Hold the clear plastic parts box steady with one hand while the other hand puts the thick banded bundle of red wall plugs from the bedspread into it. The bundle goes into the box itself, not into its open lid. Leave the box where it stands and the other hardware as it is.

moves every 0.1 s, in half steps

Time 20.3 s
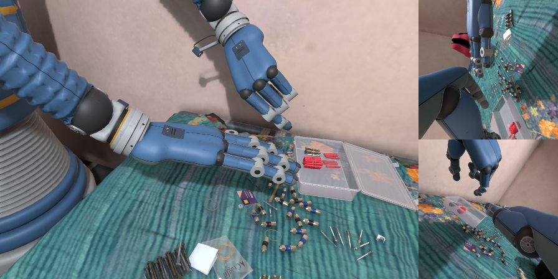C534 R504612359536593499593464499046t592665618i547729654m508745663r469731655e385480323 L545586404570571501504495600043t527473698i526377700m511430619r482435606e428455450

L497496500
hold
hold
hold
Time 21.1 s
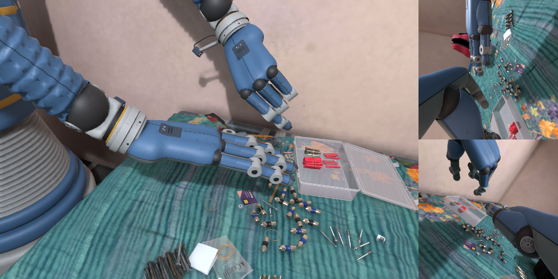C534 R502612358534594499594466499046t592665618i547729654m508745663r469731655e385477322 L545586404570571501504495600043t527473698i526377700m511430619r482435606e429455450

hold
L497496500
hold
hold
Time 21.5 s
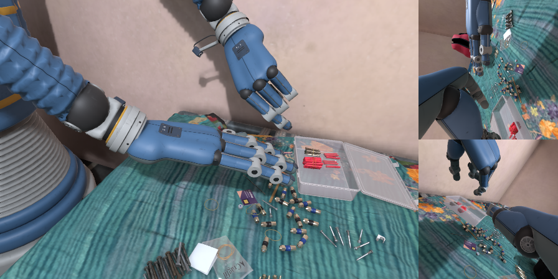C534 R502612358534594499594466499046t592665618i547729654m508745663r469731655e385477322 L545586404570571501504495600043t527473698i526377700m511430619r482435606e429455450

done
